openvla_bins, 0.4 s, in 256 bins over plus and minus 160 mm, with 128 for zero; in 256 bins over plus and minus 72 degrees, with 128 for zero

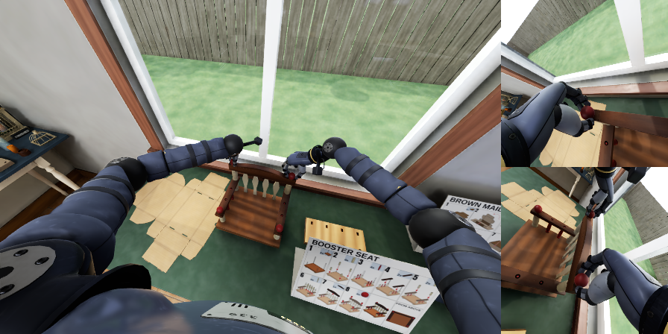R 181 35 737, 1 65 76, -86 -38 34, 25, tips 15 26 124, 24 66 126, 6 66 125, -10 40 66, -21 39 59. L -81 -26 791, 0 65 76, 33 72 -62, 23, tips 16 -28 124, 24 -66 126, 6 -65 124, -10 -41 65, -21 -40 59. Base. Head 14 49. Camera 876, 0 -65 -76

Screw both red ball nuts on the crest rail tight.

127 128 128 128 171 178 12 131 143 122 127 122 126 127 121 125 128 128 124 129 128 124 128 128 128 128 171 179 15 126 127 127 127 131 127 128 129 129 128 128 126 129 127 126 128 128 128 128 128
